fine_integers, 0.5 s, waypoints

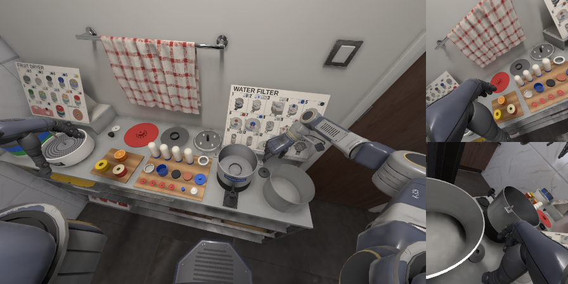R 519 -240 911, 0 1 -100, -37 93 1, 51, tips 15 1 124, 15 90 125, 6 43 74, -10 41 66, -21 39 60. L 310 433 1180, 0 0 -100, -100 0 0, 96, tips 15 12 123, 21 -106 124, 4 -106 125, -13 -107 122, -28 -104 102. Base. Head 5 50. Camera 110 8 1500, 64 6 -77, 9 -100 0
51944,-24012,91058,-5951,30779,173,5106,1517,71,12426,1492,9011,12496,613,4344,7422,-987,4050,6586,-2127,3903,5967,30969,43340,117954,22194,-22188,-7,9600,1501,1201,12308,2111,-10567,12423,399,-10621,12530,-1255,-10690,12154,-2815,-10437,10222,0,0,0,881,8732

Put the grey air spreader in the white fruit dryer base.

50350,-22739,83702,-5985,30725,161,4683,1516,458,12448,1495,8957,12480,614,4347,7477,-987,4053,6643,-2133,3908,6028,30916,43322,117967,22201,-22195,5,9600,1501,1201,12308,2111,-10567,12423,399,-10621,12530,-1255,-10690,12155,-2815,-10437,10222,0,-5,-1,901,8703
